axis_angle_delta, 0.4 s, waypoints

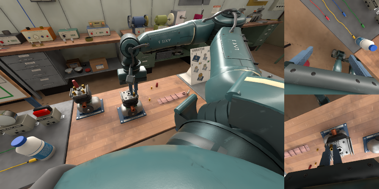R 373 -236 179, -1 0 -100, 42 91 0, 9. L 391 391 259, -1 0 -100, 21 -98 0, 110. Base. Head -40 45. Camera 91 -52 497, 54 -46 -71, -64 -77 0

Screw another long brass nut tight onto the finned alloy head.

right position: -0.1 -0.1 0.0; rotation: -0.02 0.00 -1.00 53.0; gripper: 0.7
left position: -0.1 0.0 -0.1; rotation: 0.71 -0.54 -0.44 0.4
base: 0.0 0.0 0.0
